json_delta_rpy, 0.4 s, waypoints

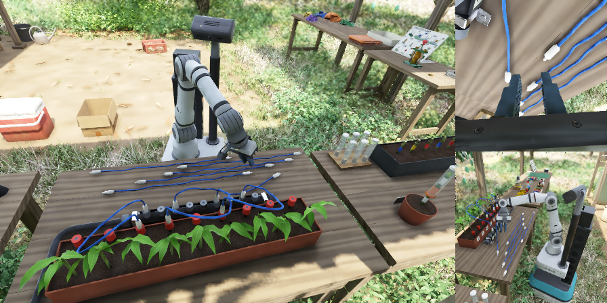R 432 315 115, -19 37 -91, -61 -77 -19, 23. Base. Camera 1111 208 726, -77 3 -64, -2 100 6

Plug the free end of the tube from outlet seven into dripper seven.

{"arm": {"position": {"x": -10.8, "y": 96.7, "z": -43.4}, "rotation": {"roll": 6.1, "pitch": 19.7, "yaw": -10.9}}}
